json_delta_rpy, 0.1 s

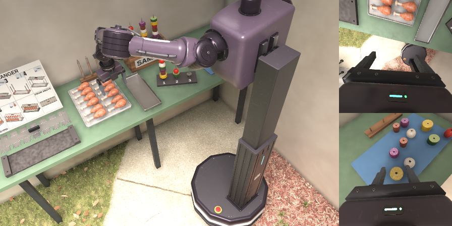R 463 -302 68, 48 -52 -70, -73 -68 0, 55. L 452 430 293, 0 0 -100, 0 -100 0, 110. Base. Camera -533 803 1245, 54 -37 -76, -63 -77 -7

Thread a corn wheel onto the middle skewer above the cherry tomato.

{"right": {"position": {"x": 0.2, "y": 0.0, "z": -5.3}}}
